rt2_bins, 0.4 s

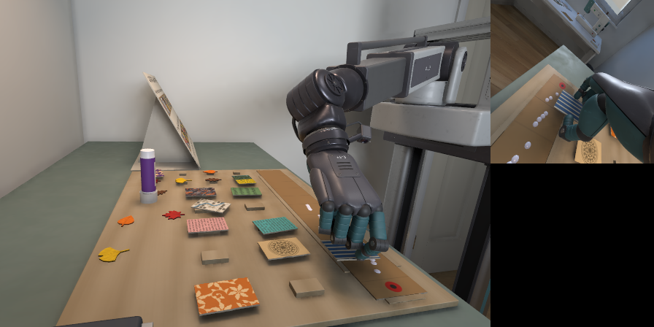R 643 398 891, 0 2 -100, 14 99 2, 16, tips 17 22 105, 17 74 105, 7 33 76, -8 29 69, -17 31 61. Base. Camera 908 666 1100, -36 -90 -26, -93 36 5

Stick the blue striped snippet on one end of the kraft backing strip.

0 106 136 122 128 128 128 249 128 128 128 128 128 128 128 128 128 128 128 128 128 128 128 128 128 128
